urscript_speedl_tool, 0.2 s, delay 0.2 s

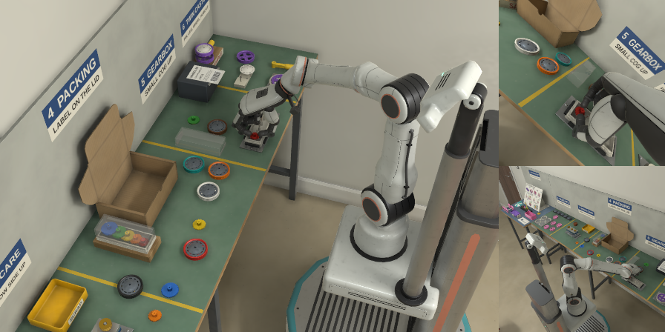R 2 1360 1441, -5 100 0, -99 -5 12, 8, tips 24 45 155, 25 86 157, 9 64 89, -14 60 80, -31 60 72. Base. Camera 1380, -1 72 69, 100 1 0

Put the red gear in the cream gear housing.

speedl(in_tool([0.004, 0.000, -0.005, 0.00, 0.00, 0.00]), a=5)
rq_move(239)
set_thumb([-0.005, -0.035, 0.010])
set_index([-0.005, 0.035, 0.011])
set_middle([0.000, 0.000, 0.000])
set_ring([0.000, 0.000, 0.000])
set_little([0.000, 0.000, 0.000])
set_base([0.000, 0.000, 0.00])
